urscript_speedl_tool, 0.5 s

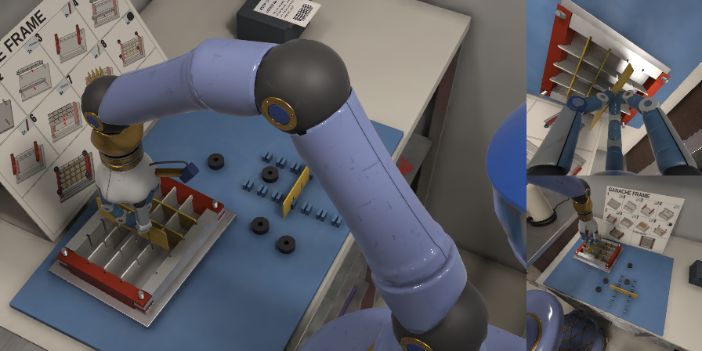R -208 995 724, 0 100 -1, -53 0 -85, 0, tips 0 -9 147, 6 4 146, -5 4 146. Base. Camera 1912, -1 78 63, 100 2 0

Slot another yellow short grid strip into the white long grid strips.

speedl(in_tool([0.001, 0.001, 0.017, 0.09, -0.01, -0.02]), a=5)
rq_move(255)
set_thumb([0.000, 0.000, 0.000])
set_index([0.000, 0.000, 0.000])
set_middle([0.000, 0.000, 0.000])
set_base([0.000, 0.000, 0.000])
